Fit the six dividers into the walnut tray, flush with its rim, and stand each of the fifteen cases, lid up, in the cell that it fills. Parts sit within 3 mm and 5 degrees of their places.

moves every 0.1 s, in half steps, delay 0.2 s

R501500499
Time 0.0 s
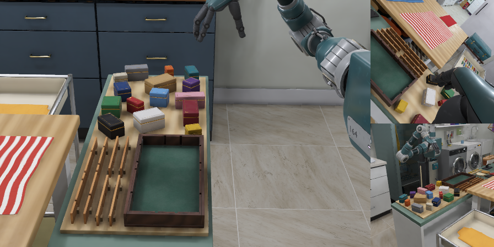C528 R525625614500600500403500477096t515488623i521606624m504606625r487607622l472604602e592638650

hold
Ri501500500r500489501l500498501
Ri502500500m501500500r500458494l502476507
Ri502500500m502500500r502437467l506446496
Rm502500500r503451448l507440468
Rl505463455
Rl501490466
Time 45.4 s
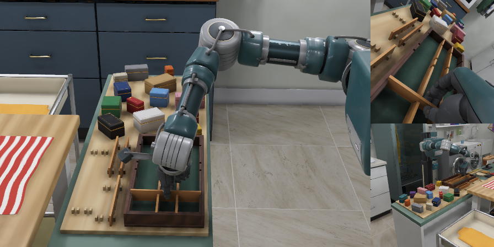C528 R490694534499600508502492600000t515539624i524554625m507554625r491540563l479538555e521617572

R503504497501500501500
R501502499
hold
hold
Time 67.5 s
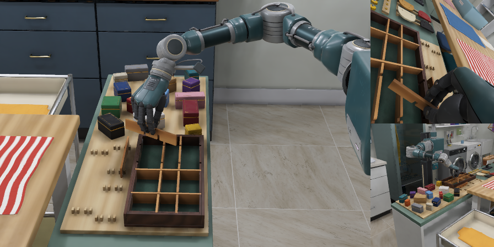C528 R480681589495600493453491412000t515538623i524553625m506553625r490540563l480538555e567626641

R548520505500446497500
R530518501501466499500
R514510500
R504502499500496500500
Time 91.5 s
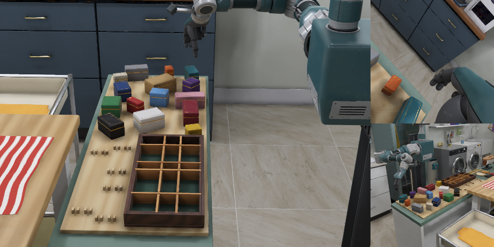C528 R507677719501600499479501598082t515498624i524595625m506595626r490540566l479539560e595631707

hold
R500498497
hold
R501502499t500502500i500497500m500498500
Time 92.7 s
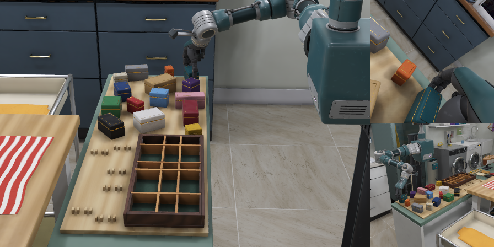C528 R507693719500600500476500597065t515505625i524585625m506586626r490540566l479539560e594629707

Rt500506500i500497500m500499499
Rt500514500i499494500m500497499r500500497l500500497
Rt500517500i499492500m500494499
Rr500500497
Rt501515499i499491499m500492499r500500497l501501498
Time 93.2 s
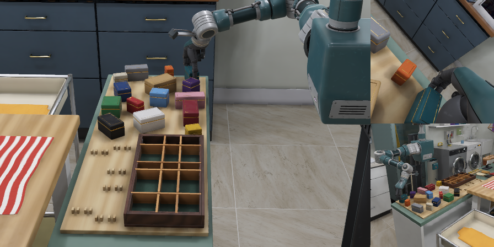C528 R507693718500600500476500597063t515506624i524584625m506584625r490540565l479539559e594629707

Rl501501498
R501486499r500500497l501501498
R501462499i500492500m500493499r500501497l500500498
R500428492501496501500
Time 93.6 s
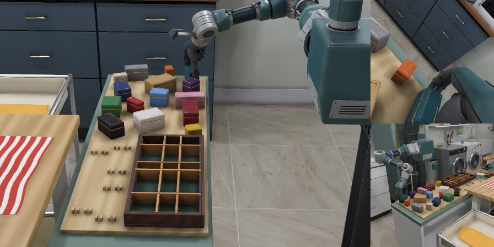C528 R507693719500600500476500597062t515506624i523583625m506584625r490540561l479540555e594629707

R498396479501492501500r500501497l500500498
R495402445500478500500
R492440402499460499500
R491474373499448499500r500501499l500501499
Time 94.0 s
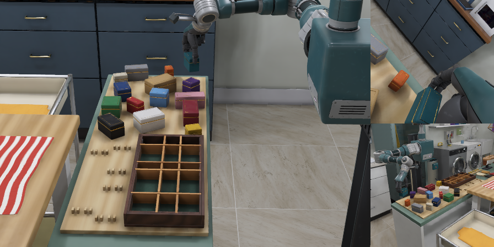C528 R507677716499600500472500596062t515506624i524583625m506584625r490541558l478540553e596630707

R492492363500442500500
R492498360500442500500
R493500359497442500500
R492500360497442500500
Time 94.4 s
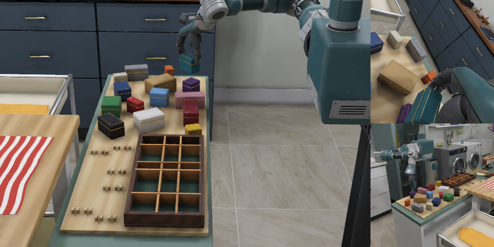C528 R504671686500600501434500575062t515506624i524583625m507584625r490542556l478541552e594628707

R492500360497440500500
R492500360497440500500
R491498361499442501500e433460488
R491498361499442501500t502516499r500501499
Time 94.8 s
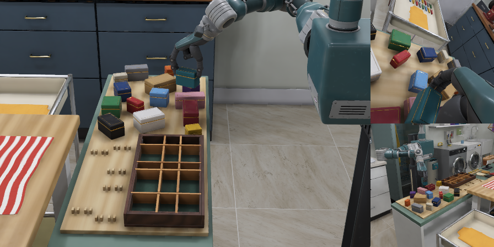C528 R502671661500600500411500545062t515506624i524583625m507584625r490542556l478541552e586624707

R491498361499442499500
R493500361499442499500
R491500361497442500500e408460457
R491500361497442500500e408460448
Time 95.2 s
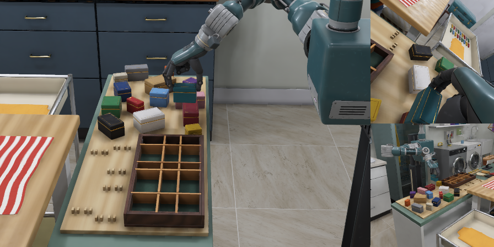C528 R499671628500600501400500499062t516507624i524584625m507584625r490543556l478541551e564613700

R491498361497442500500e408466440
R491498361497442500500e409476430
R489500363497442500500e413480423
R488500361499442501500e416484414
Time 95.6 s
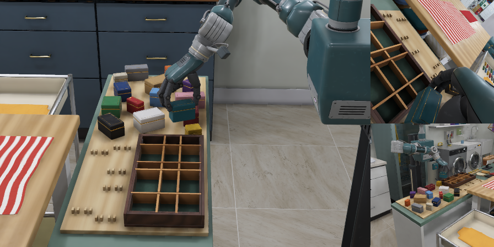C528 R497671599501600500409501458062t516507624i524584625m507584625r490543556l478541551e543605687

R488498361497442503500e422490409
R489498360496442501500e429496404
R488500361497442500500e433504397
R486500360499442501500e437518393
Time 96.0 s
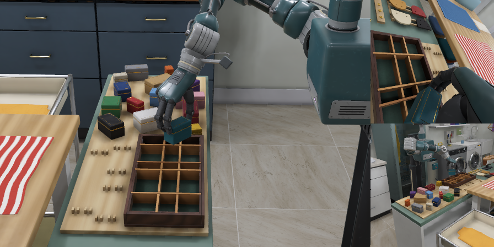C528 R494671570500600500435501424062t516507624i524584625m507584625r490543556l478541551e526602667

R486498360497442503500e444530391
R486500360497442503500
R486506360499444501500
R491524387497454500500
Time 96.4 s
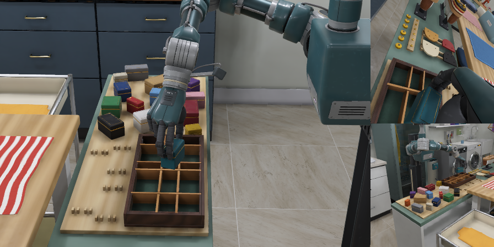C528 R492671545500600500468500405062t516507624i524584625m507584625r490543556l478541551e516605649

R495546431497472500500e484560434
R500546472499488501500e493538465
R501524493e497518486
R501506499e500506500
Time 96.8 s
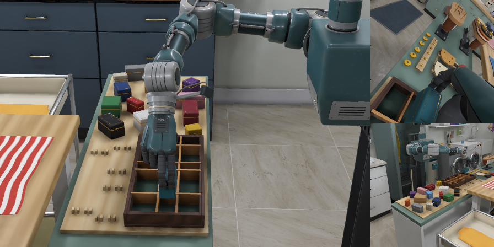C528 R490678525501600500496500400062t516507624i524584625m507584625r490543556l478541551e509618628

R500500500499500501500
hold
hold
R504498499497498509500
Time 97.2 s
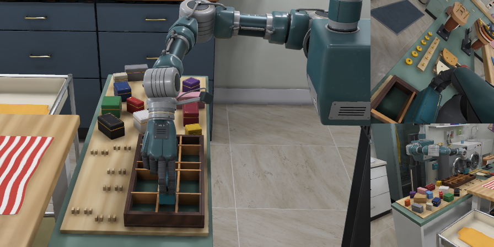C528 R490679524500600499497499400062t516507624i524584625m507584625r490543556l478541551e509620627

R506496500492496517500
R508496500490496521500
R507496501490496518500
R504498499494496511500
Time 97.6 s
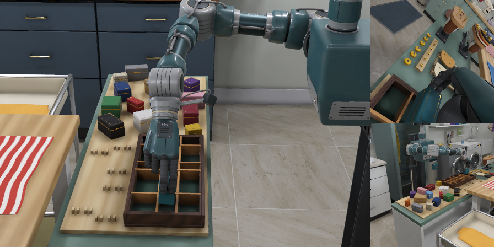C528 R490679524492600496499495400062t516507624i524584625m507584625r490543556l478541551e509619628

Rt500515499l500500499
hold
hold
R500502497506502491500
R497504497510506484500
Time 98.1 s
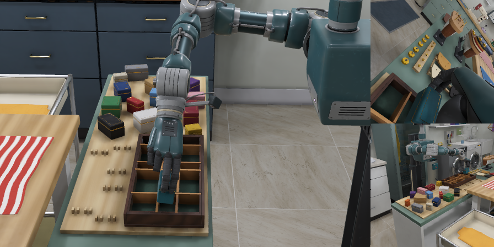C528 R490679524485599492501492400062t516506624i524584625m507584625r490543555l478541551e510618631

R496504496511506480500
R496504496510506482500
R500502497507504487500
hold
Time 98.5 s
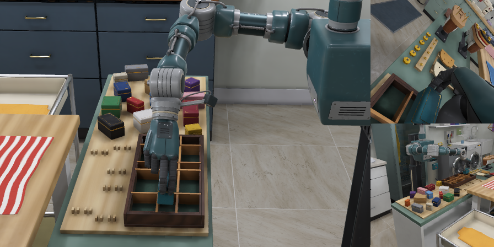C528 R489680524495600498498498400062t515506624i524584625m507584625r490543555l478541551e509619628

R503498500
hold
hold
hold
R501500499
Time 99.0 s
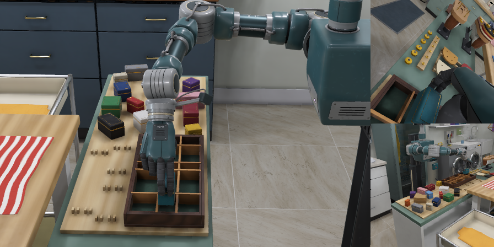C528 R489680524501600501497501400062t515506624i524584625m507584625r490543555l478541551e509620626

hold
R501500499
R501500499
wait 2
R503510500
R503520500500500497500e500508500
R503522500e500510500
R501520499
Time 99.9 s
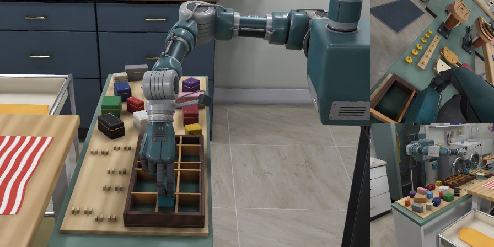C528 R489682524501600501497501400062t515506624i524584625m507584625r490543555l478541551e509621626

R503524500
R503528500
R501526499
R501520499
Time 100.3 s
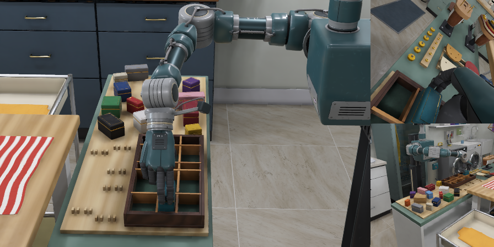C528 R489687524502600501497501400062t515506624i524584625m507584625r490543555l478541551e509623625

R504514499
R504508499
hold
hold
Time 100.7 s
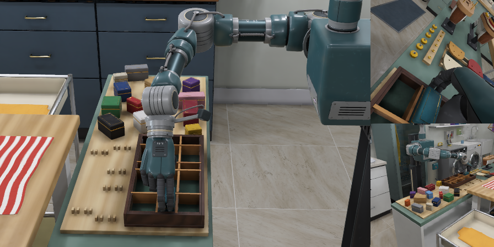C528 R489691524502600501496501400062t515506624i524584625m507584625r490543555l478541551e509626625

hold
R501500499t500508500i500496500m500497500
R501502499t500499500i500499500m500499500
Ri500501500m500501500
R503500500t500499500i500502500m500502500
R503492500t500499500i500503500m500503500
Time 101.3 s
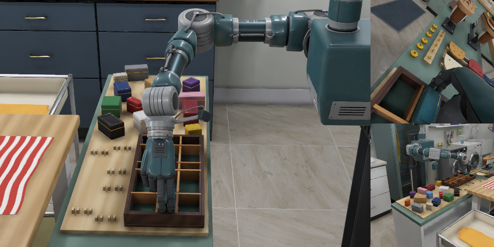C528 R489691524502600501496501400064t515505624i524584625m507584625r490543555l478541551e509626625

R501480501500502500500t500498500i500503500m500503500
R497452514500508500500t500493500i500509500m500509500r500499504l501499503
R490432535500518500500t500495500e506442540
R482446575500538500500r500498507l501498506
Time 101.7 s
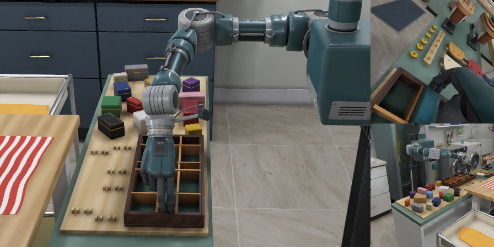C528 R489689524502600501496501400069t515503624i524587625m507587625r490543555l478541551e509625625

R474476612500556500500r500499504l500499503
R471494632500564500500
R470498633500566500500r500500502l500500502
R471500629501566499500l501500503e542466589
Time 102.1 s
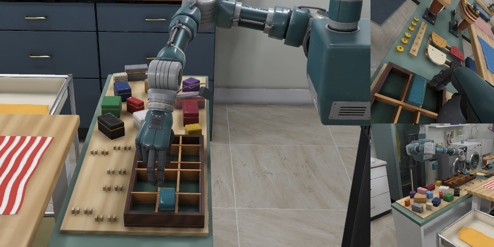C528 R485679539501600500470500404081t515498624i524595626m507595625r490541562l479539556e512612639

R470502627501566499500r500500502l501499502e542478580
R468500626501566499500r500500502l500500502e543492579
R470500627501566499500l500500501e544500575
R468500629503568500500e543504565
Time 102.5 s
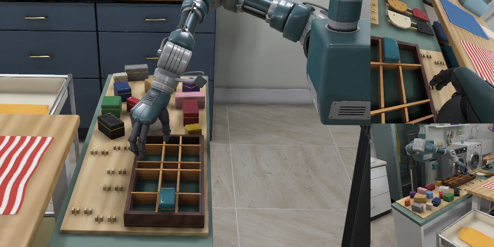C528 R479679567501600499429500429081t515498624i524595625m507595625r490541564l479539559e521605660

R467500628503568500500e541504558
R467500628503566500500e539506549
R467500628503566500500e536508544
R467500628503566500500e533510538
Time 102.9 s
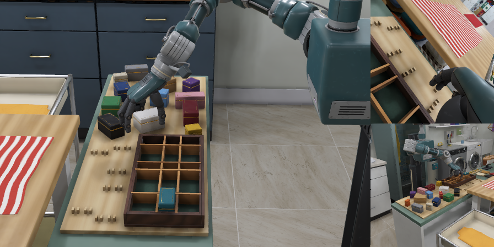C528 R472679596501600498404500472081t515498624i524595625m507595625r490541566l479539559e530605674

R467500628503568500500e528508531
R467498630503568500500e523506522
R467498630503566500500e517504517
R466498629501566499500e510504510
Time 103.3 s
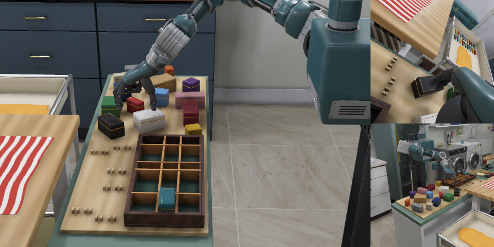C528 R465680623500600498402500520081t515498624i524595625m507595625r490541566l479539559e538607683

R466500629501566499500e500510503
R466500629503566500500e496510499
R468498629503566500500e487512493
R467498628503566500500e479512485
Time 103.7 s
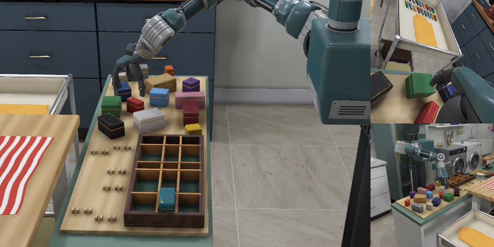C528 R457679652500600498423501564081t515498624i524595625m507595625r490541566l479539559e540608686

R468506620503562500500e473516479
R478530585503544500500e469526478
R489546543501524501500e474530483
R497534514501510501500
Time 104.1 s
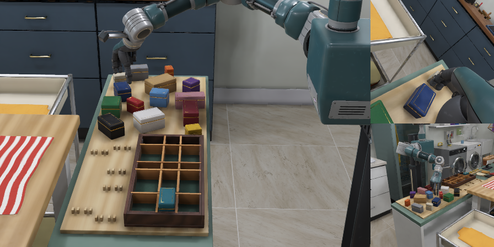C528 R451680679500600499462501592081t515498624i524595625m507595625r490541566l479539559e537610683

R501510501
hold
hold
hold
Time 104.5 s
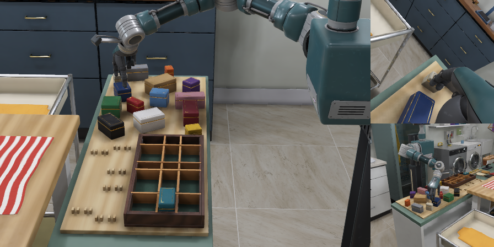C528 R449687686500600499473501596081t515498624i524595625m507595625r490541566l479539559e534614681

hold
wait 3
R501514496500498500500t500506500i499495500m500495500
R501528493500496500500
R503532494500496500500t500506500i500495500m500495500
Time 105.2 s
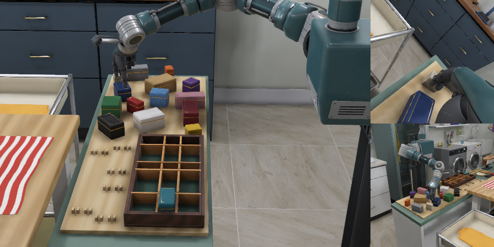C528 R449687685500600499472500596081t515498624i524594625m507595625r490541566l479539559e534614681

R503524494500496500500t500506500i500495500m500495500
R504512496t500506500i500495500m500495500
R503502497t500505500i500495500m500495500
Rt500501500i500499500m500499500
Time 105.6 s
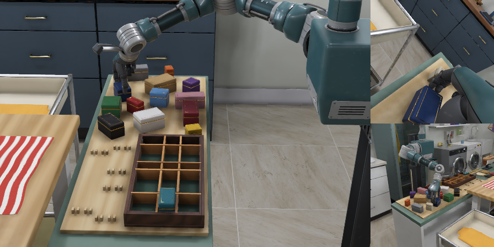C528 R449694685500600499470501595066t515506624i524587625m507588625r490541566l479539559e533617681

Rt500507500i500498500m500498500l500500499
Rt500513500i500495500m500495499r500500497l501500497
Rt501516499i499493500m500493499
Rr500500497l501501497
Rt501515499i499492500m499492499r500500497l501500497
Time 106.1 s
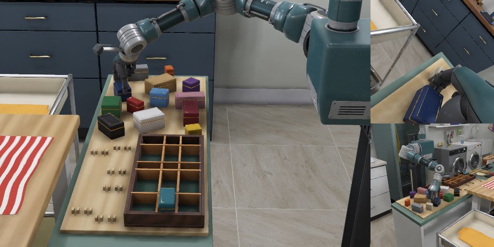C528 R449694685500600499469501595063t515508624i524586625m507586625r490541564l479539558e533617681

R501494499l500500498
R501476499r499500497l500500498
R503450497
R504416490501496501500m500492499r500501497l500501498e513460504
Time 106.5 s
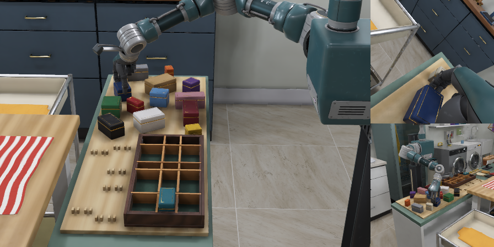C528 R449693685500600499469501595062t515509624i523586625m506586625r491540561l479539554e533617681

R510396476500490500500
R522416438500472500500
R535454402500452500500t500515499r499501498l500501499
R542482381501440499500e527484518
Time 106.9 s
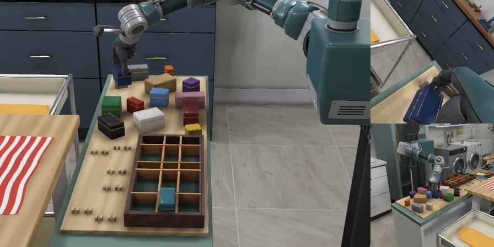C528 R450676681500600499464500593062t515509624i523586625m506586625r490541558l479540552e537610683

R543494377499438499500e518490513
R544500375499438499500e511496508
R544500375499440499500e506496503
R544498375499440499500e499492496
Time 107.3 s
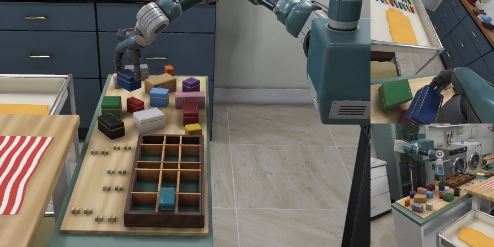C528 R458672657500600500428500570062t515509624i523586625m506586625r490542556l478541551e542606686

R543498377497438500500e496498496
R543500377497438500500e489496489
R543502377499438499500e480494480
R543500377499438499500e476494476
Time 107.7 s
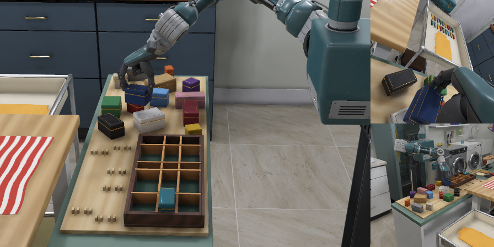C528 R467672631500600500405500531062t515509624i523586625m506586625r490542556l478541551e542604686

R543498377499438499500e472496472
R543498377497440500500e469496469
R543498377499440501500e463494458
R543500377499440501500e460494452
